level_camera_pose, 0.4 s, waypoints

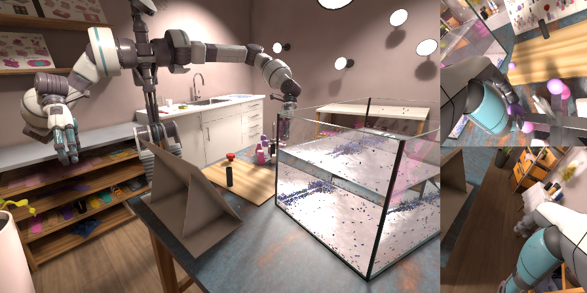R -525 218 643, 0 100 0, 47 0 -88, 119, tips 21 -14 152, 30 130 154, 6 130 155. L 310 322 990, 0 100 0, 33 0 94, 24, tips 22 -36 153, 30 -81 155, 5 -79 154. Camera 470, -2 34 94, 100 7 0
R369554411500600500547500412119t500500500i500500500m500500500 L577581498500600500533500594024t500500500i500500500m500500500

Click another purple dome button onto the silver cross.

L577583498500600500533500594009t501488497i500509498m500503499
